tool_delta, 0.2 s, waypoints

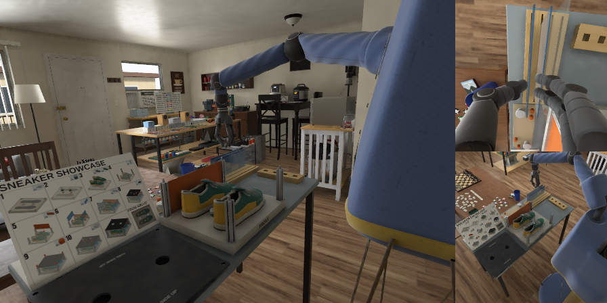R -26 279 1390, 3 100 -3, 81 -4 -59, 12, tips 0 -18 176, 15 16 178, -15 16 177. Base. Camera 476, -1 23 97, 100 4 0

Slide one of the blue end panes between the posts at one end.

R505497517501501500499t500501500i500500500m500499500
